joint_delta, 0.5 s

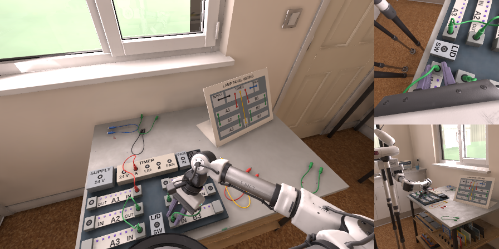R joints 98 82 -110 135 -71 78 93, 448 -35 55, -30 54 -79, 87 50 1, 26. Torso joints 603. Base. Camera 249 -23 669, 70 -20 -69, -28 -96 0

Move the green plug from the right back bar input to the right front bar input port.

R499530560485566534491501
